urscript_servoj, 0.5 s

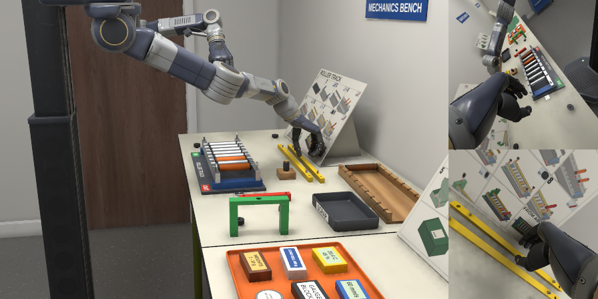R joints -6 63 -79 38 35 -49 52, 657 43 41, -1 0 -100, 99 11 -1, 24, tips 15 27 124, 21 66 126, 4 66 126, -13 67 122, -28 68 110. L joints 79 83 -83 94 118 -85 -70, 401 301 249, 0 0 -100, -9 100 0, 26, tips 15 -26 125, 21 -67 126, 4 -67 125, -13 -68 122, -27 -69 109. Torso joints 656. Base. Camera 169 -1487 511, 14 95 -28, 99 -15 -2
servoj([-0.1023, 1.1026, -1.3769, 0.6592, 0.6189, -0.8518, 0.9106]) # right
rq_move(191) # right
set_thumb([0.015, 0.027, 0.124]) # right
set_index([0.021, 0.066, 0.126]) # right
set_middle([0.004, 0.066, 0.126]) # right
set_ring([-0.013, 0.067, 0.122]) # right
set_little([-0.028, 0.068, 0.110]) # right
servoj([1.3760, 1.4419, -1.4454, 1.6368, 2.0573, -1.4758, -1.2223]) # left
rq_move(187) # left
set_thumb([0.015, -0.026, 0.125]) # left
set_index([0.021, -0.067, 0.126]) # left
set_middle([0.004, -0.067, 0.125]) # left
set_ring([-0.013, -0.068, 0.122]) # left
set_little([-0.027, -0.069, 0.109]) # left
set_torso([0.656])
set_base([0.000, 0.000, 0.0000])

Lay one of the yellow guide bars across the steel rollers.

servoj([-0.1131, 1.0909, -1.3785, 0.6372, 0.6075, -0.8280, 0.9156]) # right
rq_move(207) # right
set_thumb([0.015, 0.032, 0.124]) # right
set_index([0.021, 0.060, 0.126]) # right
set_middle([0.004, 0.060, 0.126]) # right
set_ring([-0.013, 0.061, 0.122]) # right
set_little([-0.028, 0.062, 0.110]) # right
servoj([1.3757, 1.4415, -1.4455, 1.6358, 2.0574, -1.4762, -1.2230]) # left
set_base([0.000, 0.000, 0.0001])
